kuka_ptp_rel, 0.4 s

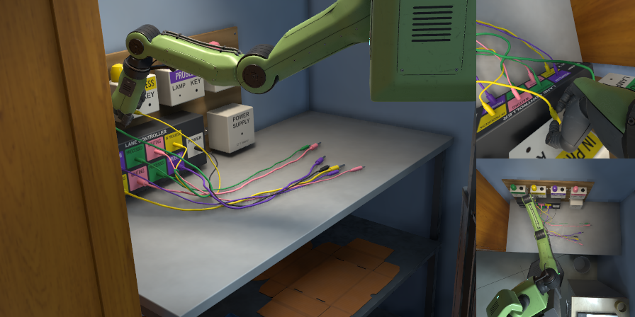R joints 54 13 53 -80 -92, 710 -361 1045, 26 -74 -62, 38 67 -64, 9, tips 18 30 106, 18 64 108, 6 44 74, -10 40 71. Torso joints 809. Base. Camera 153 993 1455, 20 -91 -36, -98 -19 -6

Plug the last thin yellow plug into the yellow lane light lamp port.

PTP_REL {A1 -3.81, A2 -0.23, A3 7.42, A4 -3.75, A5 0.85}
GRIP(8.7)
SET_ring({ring_x 0.0, ring_y -0.1, ring_z -6.4})
